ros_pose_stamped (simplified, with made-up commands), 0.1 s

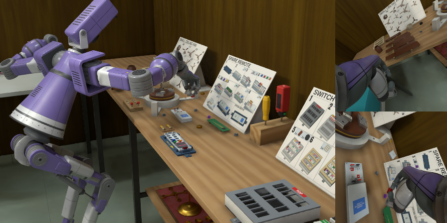R 482 -435 106, 0 -39 -92, 96 26 -11, 2, tips 19 34 106, 18 57 108, 7 45 63, -10 42 56. L 291 439 128, 0 0 -100, -100 9 0, 7, tips 17 -31 106, 18 -63 108, 6 -43 74, -10 -41 66. Base. Camera -809 -1778 696, 60 72 -34, 76 -65 -3
right_pose: {position: {x: 0.4817, y: -0.4353, z: 0.1064}, orientation: {x: 0.589, y: 0.783, z: -0.157, w: 0.118}}
right_gripper: {position: 0.0015}
right_thumb: {thumb_x: 0.0187, thumb_y: 0.0343, thumb_z: 0.1059}
right_index: {index_x: 0.0185, index_y: 0.0570, index_z: 0.1077}
right_middle: {middle_x: 0.0066, middle_y: 0.0447, middle_z: 0.0634}
right_ring: {ring_x: -0.0099, ring_y: 0.0422, ring_z: 0.0559}
left_pose: {position: {x: 0.2910, y: 0.4385, z: 0.1279}, orientation: {x: -0.673, y: 0.739, z: -0.003, w: 0.000}}
left_gripper: {position: 0.0070}
left_thumb: {thumb_x: 0.0172, thumb_y: -0.0311, thumb_z: 0.1062}
left_index: {index_x: 0.0176, index_y: -0.0630, index_z: 0.1081}
left_middle: {middle_x: 0.0064, middle_y: -0.0432, middle_z: 0.0744}
left_ring: {ring_x: -0.0100, ring_y: -0.0406, ring_z: 0.0656}
base: {forward: 0.0000, left: 0.0000, turn_left: 0.000}

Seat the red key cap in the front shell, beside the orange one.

right_pose: {position: {x: 0.4822, y: -0.4354, z: 0.1062}, orientation: {x: 0.589, y: 0.784, z: -0.157, w: 0.118}}
right_gripper: {position: 0.0000}
right_thumb: {thumb_x: 0.0185, thumb_y: 0.0410, thumb_z: 0.1025}
right_index: {index_x: 0.0195, index_y: 0.0504, index_z: 0.1039}
right_middle: {middle_x: 0.0066, middle_y: 0.0447, middle_z: 0.0633}
right_ring: {ring_x: -0.0099, ring_y: 0.0415, ring_z: 0.0563}
left_pose: {position: {x: 0.2914, y: 0.4383, z: 0.1278}, orientation: {x: -0.673, y: 0.739, z: -0.002, w: 0.000}}
left_gripper: {position: 0.0071}
left_thumb: {thumb_x: 0.0171, thumb_y: -0.0305, thumb_z: 0.1069}
left_index: {index_x: 0.0173, index_y: -0.0628, index_z: 0.1081}
left_middle: {middle_x: 0.0064, middle_y: -0.0434, middle_z: 0.0746}
left_ring: {ring_x: -0.0100, ring_y: -0.0406, ring_z: 0.0657}
base: {forward: 0.0093, left: 0.0047, turn_left: -0.108}
